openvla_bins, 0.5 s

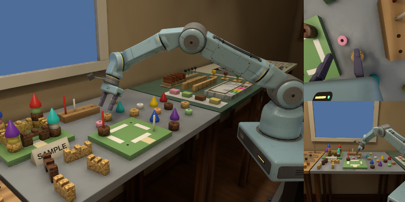R -209 12 1054, -37 92 -7, -70 -23 68, 56. Camera 439, 1 -95 -33

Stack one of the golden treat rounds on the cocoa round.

127 124 153 129 137 127 198
